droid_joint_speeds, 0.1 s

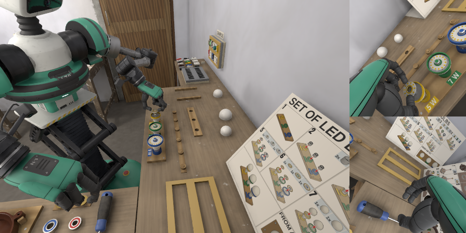R joints 32 43 -1 115 57 -92 -3, 506 -276 955, 1 0 -100, 89 45 1, 32, tips 15 23 124, 24 71 125, 6 70 125, -10 40 66, -22 39 59. L joints 51 54 -56 139 29 -100 80, 415 151 883, 0 -1 -100, -97 -25 0, 15, tips 18 -25 107, 18 -66 108, 7 -45 64, -10 -41 58, -22 -41 52. Torso joints 224. Base. Camera 797 -351 1297, -40 71 -58, 89 46 -6

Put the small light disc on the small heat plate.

[0.00, 0.00, 0.00, 0.00, 0.00, 0.00, 0.00, 0.66, 0.000, 0.000, 0.000, 0.000, 0.000, 0.000, 0.000, 0.000, 0.000, 0.000, 0.000, 0.000, 0.000, 0.000, 0.000, -0.08, 0.06, -0.01, 0.01, -0.05, 0.13, 0.03, 1.00, 0.000, 0.000, 0.000, 0.000, 0.000, 0.000, 0.000, 0.000, 0.000, 0.000, 0.000, 0.000, 0.000, 0.000, 0.000, 0.000, 0.000, 0.000, 0.00]
